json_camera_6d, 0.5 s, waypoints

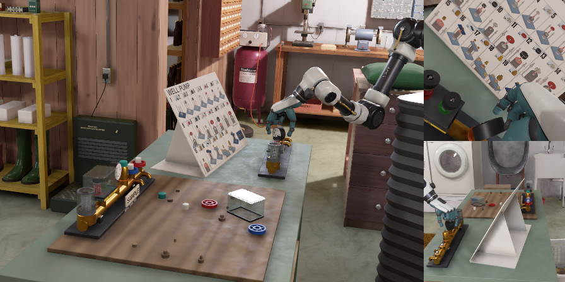R 239 -33 1922, -7 95 31, -98 -12 16, 36, tips 16 11 124, 15 82 126, 6 44 71, -10 40 63, -21 40 57. Base. Camera 1482, 4 -96 -28
{"arm": {"position": [0.239, -0.033, 1.922], "rotation": [-0.188, 0.291, -0.938, -0.980, -0.121, 0.159], "gripper": 0.036, "thumb": [0.016, 0.011, 0.124], "index": [0.015, 0.082, 0.126], "middle": [0.006, 0.044, 0.071], "ring": [-0.010, 0.040, 0.063], "little": [-0.021, 0.040, 0.057]}, "base": [0.000, 0.000, 0.000]}

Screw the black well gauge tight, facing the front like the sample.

{"arm": {"position": [0.240, -0.031, 1.920], "rotation": [0.755, 0.230, -0.614, -0.653, 0.171, -0.738], "gripper": 0.035, "thumb": [0.015, 0.013, 0.125], "index": [0.015, 0.082, 0.126], "middle": [0.006, 0.044, 0.073], "ring": [-0.010, 0.040, 0.066], "little": [-0.021, 0.039, 0.060]}, "base": [0.000, 0.000, 0.000]}
